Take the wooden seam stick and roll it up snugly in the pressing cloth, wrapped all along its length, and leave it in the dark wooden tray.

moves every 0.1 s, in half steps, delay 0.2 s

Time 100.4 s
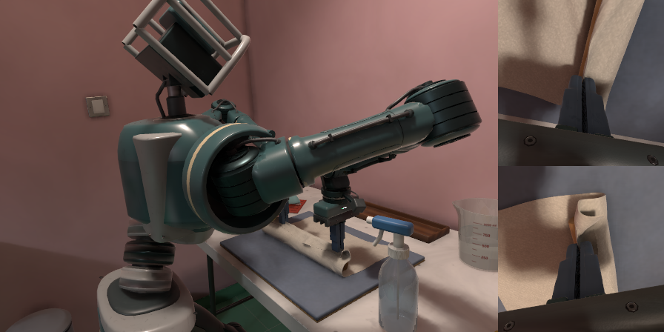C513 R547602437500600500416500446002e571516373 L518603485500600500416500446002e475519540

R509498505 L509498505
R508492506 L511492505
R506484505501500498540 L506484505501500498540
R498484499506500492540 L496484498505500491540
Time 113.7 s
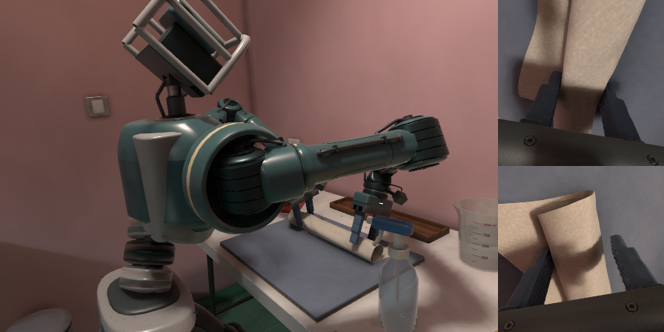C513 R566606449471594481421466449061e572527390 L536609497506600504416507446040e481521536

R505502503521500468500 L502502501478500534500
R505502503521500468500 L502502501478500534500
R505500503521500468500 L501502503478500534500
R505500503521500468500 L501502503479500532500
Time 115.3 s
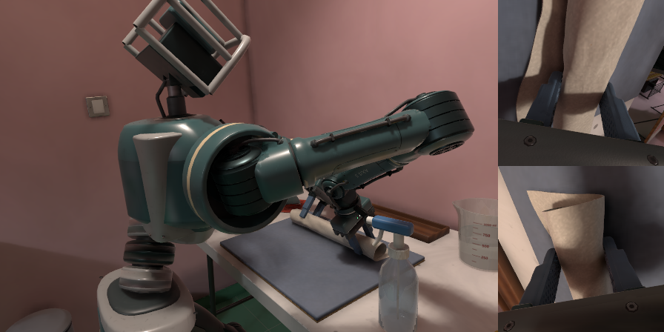C513 R568608451537590523424544451044e572520379 L536608497444574464438433460040e497541523

R496502498489500517500 L504490505511500483519
R504500502483500525500e499494502 L510494507515500476500e481460520
R504500502480500530500 L508500506519500472500
R504500502481500533500 L507502504521500468500
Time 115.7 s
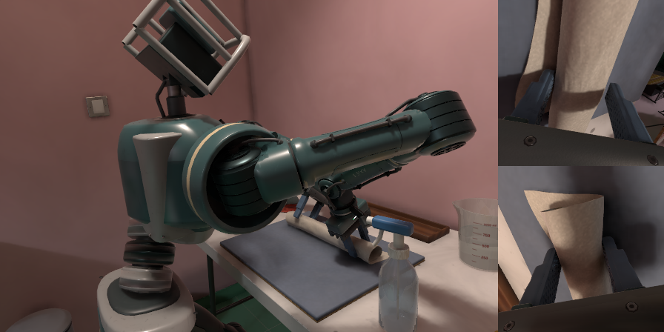C513 R565609448532593520422537450044e572520378 L533606495449579467433439457060e493537528

R503500504481500533500 L507500504522500466500
R503500504478500534500 L505500503521500468500
R504500502478500534500 L504500505519500467500
R504500502479500532500 L506500505519500467500
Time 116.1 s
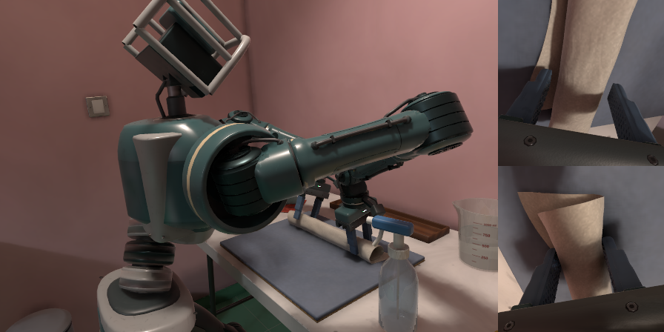C513 R565609449509599506416511447044e573521380 L535607496468593480422463450061e488529533

R501498503479500532500 L505500503521500468500
R501498503479500532500 L505500503521500468500
R503498504481500533500 L505502503522500466500
R504500502481500533500 L505502503522500466500
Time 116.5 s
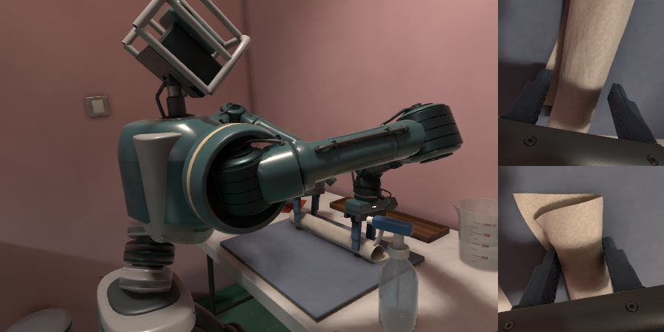C513 R566609449485598490417482447044e573526386 L536607497492599495416490446061e482522536

R504498502479498532500 L505502503521500468500
R504496502479498532500 L506502505521500468500
R503494504479500532500 L506502505521500468500e503486495
R504494502482500527500 L509506505516500472500
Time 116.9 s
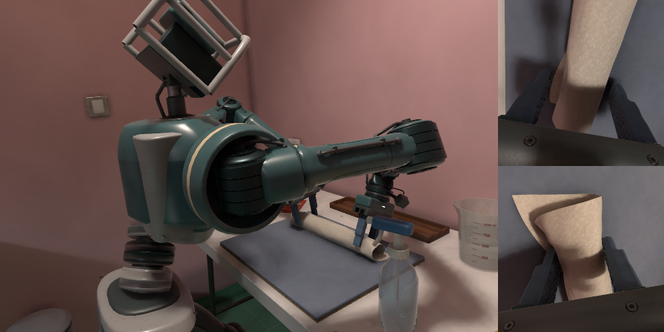C513 R567608450462589476425455452044e572533395 L537607497516598511417519447061e480517536

R504494502487500520500 L510510503514500478472e506518501
R504496502494500512500 L507508504508500488500e502520505
R504498502
L504498502501500498500
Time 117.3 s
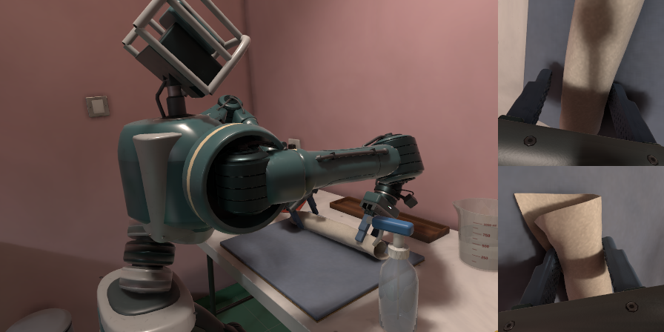C513 R568607450444575464436434460044e568541407 L539609498536590523424543451051e481518536

R500500500
hold
L502500501
hold
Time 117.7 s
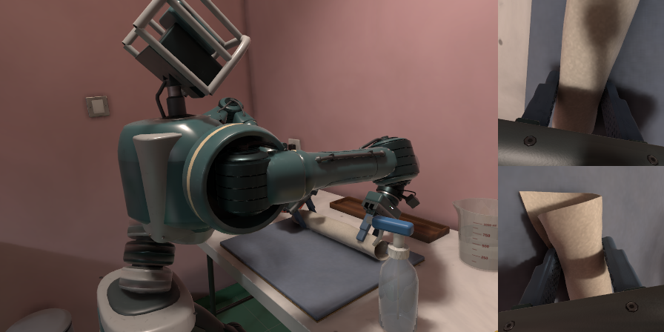C513 R568607451444575464436434460044e567541407 L539609499537590524424544451044e481518536

R500498500502498501510 L502500501499500502500
R503494504505498494508 L501500503495500509500
R508490506512498486515 L501500503490500515500
R509496505516498477500e515458465 L504500502484498523500
R508502502520500470500 L504500502480498530500
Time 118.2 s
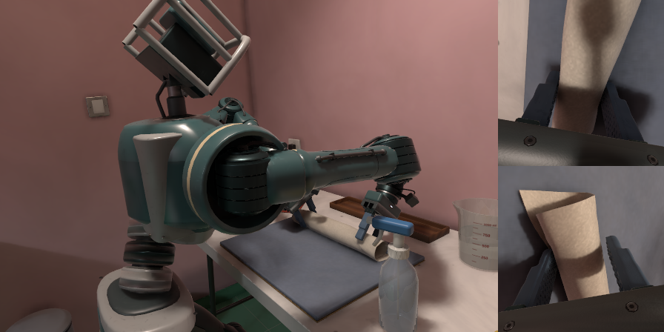C513 R569606451447578466434437458053e568540406 L539609499533592522422539451044e481518536

R507504504521500468500 L504500502479500532500
R507502504521500468500 L504500502479500532500
R507502504521500468500 L503502504478500534500
R505502503521500468500 L502502501478500534500
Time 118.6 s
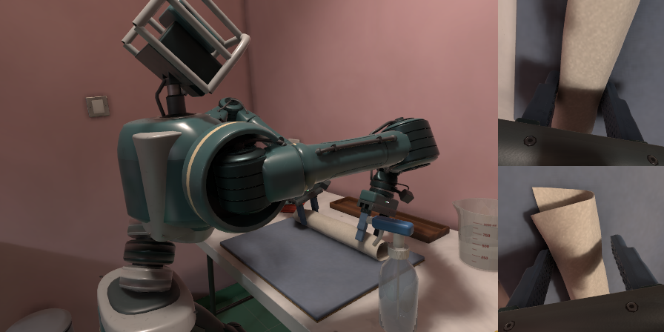C513 R570606452468593479422462450061e571530395 L540609500509599507416511446044e482519535

R505502503521500468500 L500502500476500533500
R505500503521500468500 L500502500476500533500
R507500504521500468500 L502502501478500534500
R507500504521500468500 L502502501481500533500
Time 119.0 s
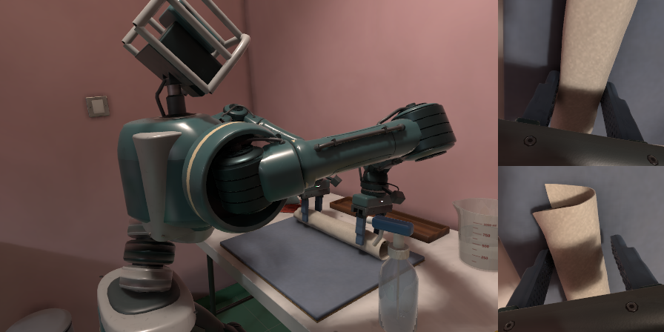C513 R571607453489599493417487446061e572525389 L541608500488599492417485446044e485524534

R505502503521500468500e496472482 L501502503479500532500
R505502503521500468500 L501502503479500532500
R505502503521500468500e498490486 L501500503478502534500
R507504504521500468500e504516484 L504496502481502533500
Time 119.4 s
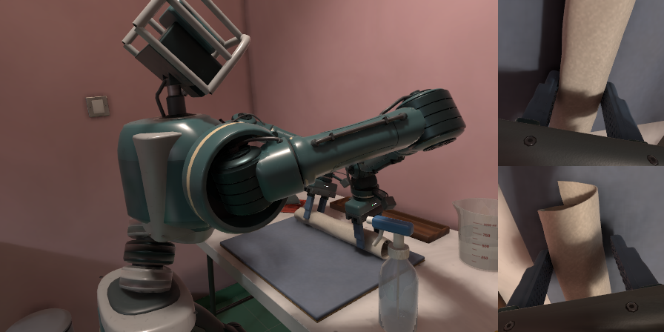C513 R573607453513599508417515447061e572519383 L542608501465591477424458451044e491532529

R508508506518500473500e505526489 L504494502484500528500
R508510506514500478472 L502494501487500520500
R506506505507500486500 L501496503492500512500
R505502503 L504496502498500504510
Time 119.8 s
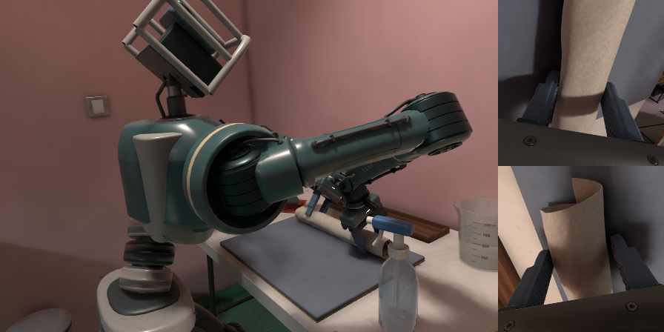C513 R574608455533592522423540451061e572520380 L543608501446577466435436458044e500542519

R504500502499500502500 L509494505505500491500
R502500501497500505500 L510492507511500483516
R500502500495500509500 L505498507517500475500
R500502500493500510500 L501506503520500470500
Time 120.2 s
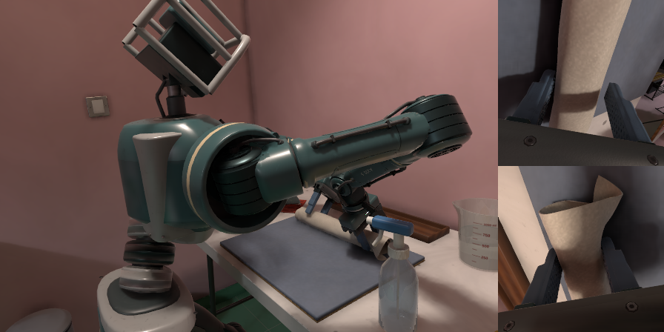C513 R575608455536591523424542451041e573521380 L544606502448579467434438457062e501541518

R501502498492500512500 L500506500520500465500
R500502500492500512490 L503502499520500465500
R500502500495500511500 L504500500522500466500
R500502500495500511500 L502502501521500468500e470456523
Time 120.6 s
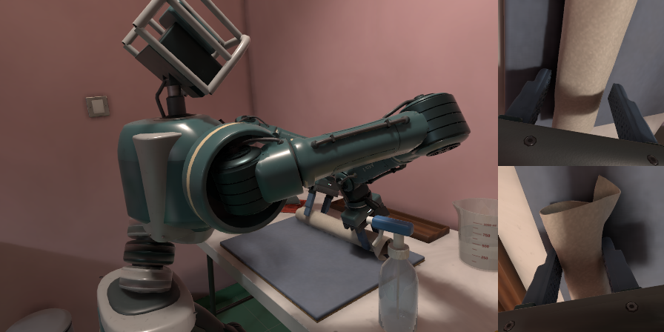C513 R575609455529594518421534449040e573521381 L544607502469593480422463450062e492532528

R501502498493500510500 L502502501521500468500
R500502500493500510500 L502500501521500468500
R500502500495500511500 L502502501522500466500
R500500500495500511500 L503504504521500468500
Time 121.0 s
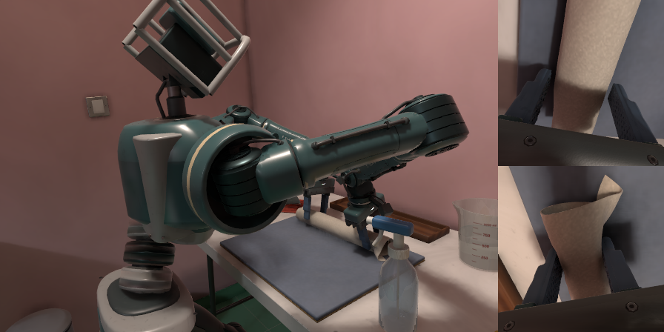C513 R575609455523596514419527448040e572521382 L544608502489599493417487446062e488525532

R500500500495500511500 L503508504516502472500
R501500503496498507500 L504512502514502478472
R501500503498498504500 L504508500508500488500
R501500503 L504502502
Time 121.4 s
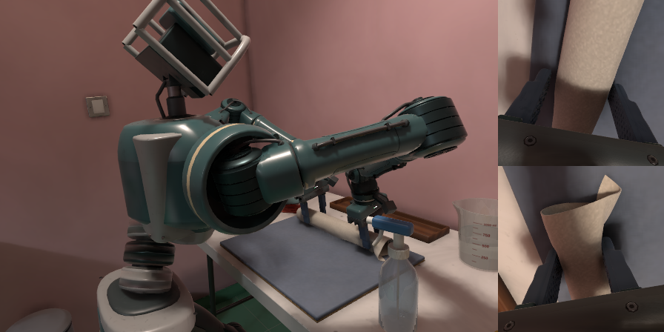C513 R575609455515598510417518447040e573522382 L545609503511599507416513447062e483519534

R502500501
L502500501
R500500500
L502500501500500500492
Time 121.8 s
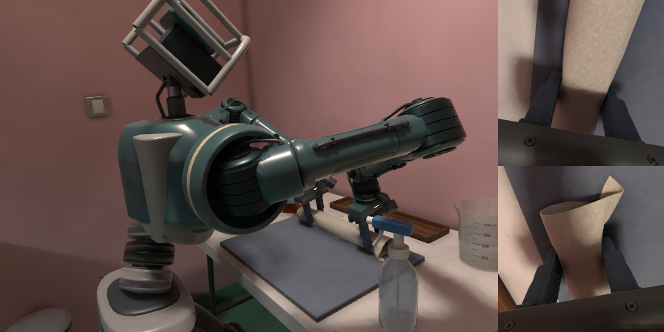C513 R576609456515598510417517447040e573522383 L545610503514599510417517447040e484519534

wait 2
R500492500501498498500 L500492500501498498490
R500482500e497482496 L500482500502498496500
R500466500503498495500 L502466501503500495500
R500454500504498493500 L502456501504500493500
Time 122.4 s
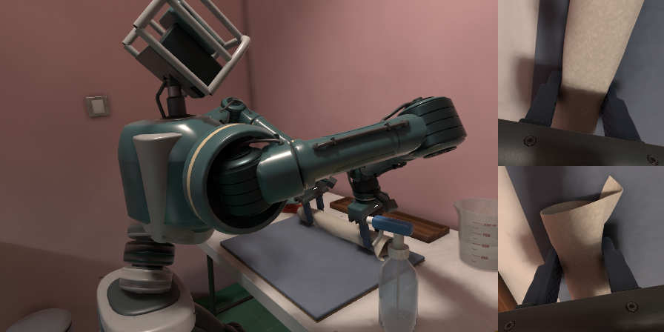C513 R576608456515598510417518447040e573522383 L545609503515598510417518447040e483518534

R500460500503498495500 L500460500504500493500
R500474500502498496500 L500472500
R500488500 L502486501501498498500
L500496500
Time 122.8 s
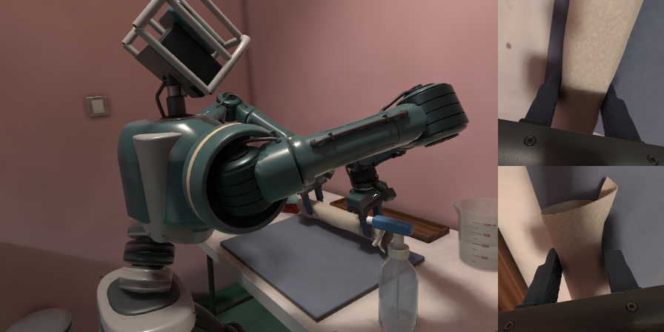C513 R576600456519597512418523448040e572516380 L545600503519597512418523448040e480513534

R498500499
hold
hold
R510500507 L512498508
R524500519501500498500 L526498520501500498500
